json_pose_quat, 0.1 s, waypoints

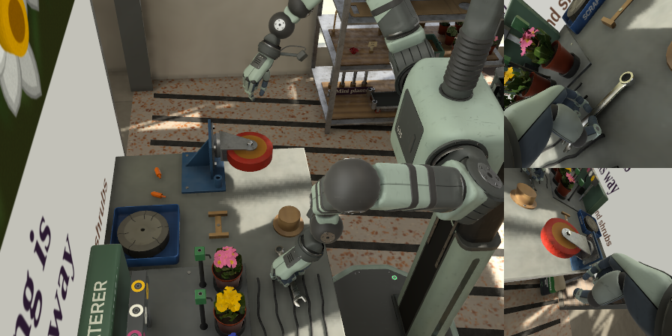R 447 -311 158, 0 0 -100, 75 66 0, 11, tips 13 23 104, 13 56 105, 5 37 62, -8 34 55. L 391 189 6, -17 -3 -99, -96 -24 17, 4, tips 15 -27 90, 16 -48 92, 5 -38 53, -9 -36 47. Base. Camera 524 860 1082, -4 -69 -72, -100 4 2
{"right": {"position": [0.447, -0.311, 0.158], "rotation": [0.001, 0.412, 0.911, 0.000], "gripper": 0.011, "thumb": [0.013, 0.023, 0.104], "index": [0.013, 0.056, 0.105], "middle": [0.005, 0.037, 0.062], "ring": [-0.008, 0.034, 0.055]}, "left": {"position": [0.391, 0.189, 0.006], "rotation": [0.065, 0.785, -0.613, -0.055], "gripper": 0.004, "thumb": [0.015, -0.027, 0.090], "index": [0.016, -0.048, 0.092], "middle": [0.005, -0.038, 0.053], "ring": [-0.009, -0.036, 0.047]}, "base": [0.000, 0.000, 0.000]}

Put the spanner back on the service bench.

{"right": {"position": [0.447, -0.312, 0.158], "thumb": [0.012, 0.023, 0.104], "index": [0.014, 0.055, 0.105], "middle": [0.005, 0.037, 0.063]}, "left": {"position": [0.391, 0.190, 0.000], "rotation": [0.065, 0.783, -0.616, -0.054], "gripper": 0.000, "thumb": [0.015, -0.034, 0.087], "index": [0.016, -0.042, 0.088], "middle": [0.005, -0.037, 0.054], "ring": [-0.009, -0.036, 0.048]}}
